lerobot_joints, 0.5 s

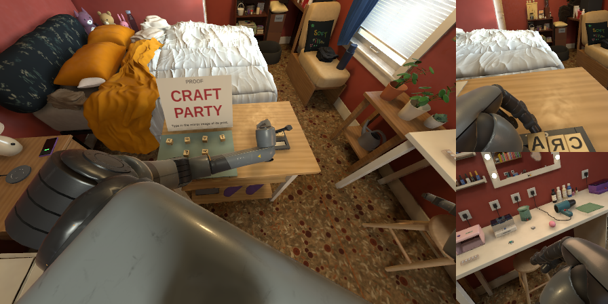R joints 4 137 -17 144 -130 65 10, 420 -410 1079, 76 -4 -65, -10 -99 -6, 96, tips 17 -13 122, 29 106 123, 6 107 125, -18 107 121. L joints 25 16 -45 80 -17 -62 114, 660 66 842, 39 -35 -85, -71 -70 -4, 12, tips 18 -27 124, 25 -65 125, 6 -45 63, -14 -42 56. Torso joints 708. Base. Head 27 58. Camera 112 32 1449, 48 25 -84, 46 -89 0
{"right_j1.pos": 4.4, "right_j2.pos": 137.4, "right_j3.pos": -17.1, "right_j4.pos": 143.8, "right_j5.pos": -129.8, "right_j6.pos": 64.7, "right_j7.pos": 10.3, "right_grip.pos": 100, "right_thumb_x.pos": 16.8, "right_thumb_y.pos": -12.7, "right_thumb_z.pos": 121.9, "right_index_x.pos": 29.1, "right_index_y.pos": 106.0, "right_index_z.pos": 123.5, "right_middle_x.pos": 5.6, "right_middle_y.pos": 107.0, "right_middle_z.pos": 124.6, "right_ring_x.pos": -18.0, "right_ring_y.pos": 106.8, "right_ring_z.pos": 121.1, "left_j1.pos": 24.6, "left_j2.pos": 16.5, "left_j3.pos": -45.2, "left_j4.pos": 79.7, "left_j5.pos": -16.5, "left_j6.pos": -61.7, "left_j7.pos": 113.9, "left_grip.pos": 12, "left_thumb_x.pos": 17.7, "left_thumb_y.pos": -26.6, "left_thumb_z.pos": 123.6, "left_index_x.pos": 25.2, "left_index_y.pos": -65.3, "left_index_z.pos": 125.2, "left_middle_x.pos": 5.6, "left_middle_y.pos": -44.6, "left_middle_z.pos": 63.5, "left_ring_x.pos": -13.5, "left_ring_y.pos": -42.4, "left_ring_z.pos": 56.5, "t1.pos": 708.0, "forward.pos": 0.0, "left.pos": 0.0, "turn_left.pos": 0.0, "pan.pos": 27.5, "tilt.pos": 57.5}

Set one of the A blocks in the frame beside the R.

{"right_j1.pos": 4.4, "right_j2.pos": 137.5, "right_j3.pos": -17.1, "right_j4.pos": 143.8, "right_j5.pos": -129.8, "right_j6.pos": 64.6, "right_j7.pos": 10.3, "right_grip.pos": 100, "right_thumb_x.pos": 16.8, "right_thumb_y.pos": -12.7, "right_thumb_z.pos": 121.9, "right_index_x.pos": 29.1, "right_index_y.pos": 105.9, "right_index_z.pos": 123.5, "right_middle_x.pos": 5.6, "right_middle_y.pos": 107.0, "right_middle_z.pos": 124.6, "right_ring_x.pos": -18.0, "right_ring_y.pos": 106.8, "right_ring_z.pos": 121.1, "left_j1.pos": 25.6, "left_j2.pos": 15.6, "left_j3.pos": -43.7, "left_j4.pos": 79.0, "left_j5.pos": -11.0, "left_j6.pos": -62.7, "left_j7.pos": 110.9, "left_grip.pos": 0, "left_thumb_x.pos": 20.2, "left_thumb_y.pos": -38.2, "left_thumb_z.pos": 121.1, "left_index_x.pos": 24.2, "left_index_y.pos": -53.5, "left_index_z.pos": 121.9, "left_middle_x.pos": 5.6, "left_middle_y.pos": -44.1, "left_middle_z.pos": 63.7, "left_ring_x.pos": -13.4, "left_ring_y.pos": -42.4, "left_ring_z.pos": 56.4, "t1.pos": 708.0, "forward.pos": 0.0, "left.pos": 0.0, "turn_left.pos": 0.0, "pan.pos": 27.5, "tilt.pos": 57.5}
